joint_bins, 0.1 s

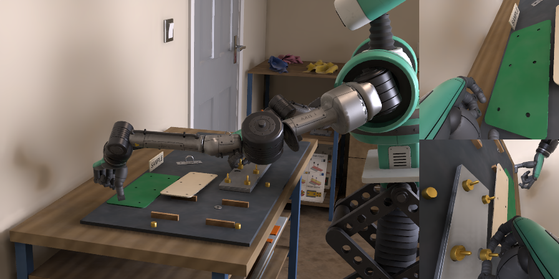R joints 50 34 -66 126 20 -76 9, 440 -2 36, 41 -23 -88, 51 86 0, 6, tips 17 29 106, 19 56 108, 7 44 63, -10 42 56, -22 41 51. L joints 72 35 -43 38 90 -70 -64, 671 328 33, 5 -7 -100, -63 78 -9, 29, tips 16 -16 107, 16 -78 108, 7 -43 74, -10 -41 66, -21 -40 59. Torso joints 228. Base. Camera -3 1742 600, 28 -92 -26, -96 -29 1

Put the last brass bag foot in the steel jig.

128 128 128 128 128 128 128 0 128 128 128 128 128 128 128 128 128 128 128 128 128 128 128 128 128 128 128 128 128 128 78 128 128 128 128 128 128 128 128 128 128 128 128 128 128 128 128 128 128 128
